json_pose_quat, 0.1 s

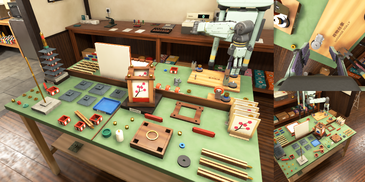R 707 -5 133, 0 0 -100, -89 -45 0, 62. Base. Camera 1796 -100 642, -74 -38 -56, -43 90 -5
{"arm": {"position": [0.707, -0.005, 0.133], "rotation": [0.000, 0.853, -0.522, 0.002], "gripper": 0.062}, "base": [0.000, 0.000, 0.000]}

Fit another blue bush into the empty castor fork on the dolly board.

{"arm": {"position": [0.696, -0.059, 0.135], "rotation": [0.001, 0.853, -0.523, 0.001]}}
